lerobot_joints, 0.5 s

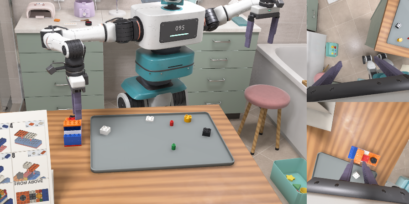R joints 99 98 -88 100 -89 101 101, 325 -557 114, 1 0 -100, -99 15 -1, 34. L joints 138 58 -104 107 -58 109 -129, 364 288 297, 0 0 -100, 0 -100 0, 128. Torso joints 343. Base. Camera 1511 -936 838, -75 45 -48, 49 87 5
{"right_j1.pos": 98.9, "right_j2.pos": 97.7, "right_j3.pos": -87.8, "right_j4.pos": 100.5, "right_j5.pos": -89.3, "right_j6.pos": 100.6, "right_j7.pos": 101.5, "right_grip.pos": 26, "left_j1.pos": 137.9, "left_j2.pos": 58.3, "left_j3.pos": -103.6, "left_j4.pos": 106.7, "left_j5.pos": -57.8, "left_j6.pos": 109.0, "left_j7.pos": -129.1, "left_grip.pos": 100, "t1.pos": 343.1, "forward.pos": 0.0, "left.pos": 0.0, "turn_left.pos": 0.0}

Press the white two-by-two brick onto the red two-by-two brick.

{"right_j1.pos": 95.9, "right_j2.pos": 95.5, "right_j3.pos": -88.0, "right_j4.pos": 111.1, "right_j5.pos": -87.9, "right_j6.pos": 97.4, "right_j7.pos": 87.4, "right_grip.pos": 34, "left_j1.pos": 137.9, "left_j2.pos": 58.3, "left_j3.pos": -103.6, "left_j4.pos": 106.7, "left_j5.pos": -57.8, "left_j6.pos": 109.0, "left_j7.pos": -129.1, "left_grip.pos": 100, "t1.pos": 343.0, "forward.pos": 0.0, "left.pos": 0.0, "turn_left.pos": 0.0}
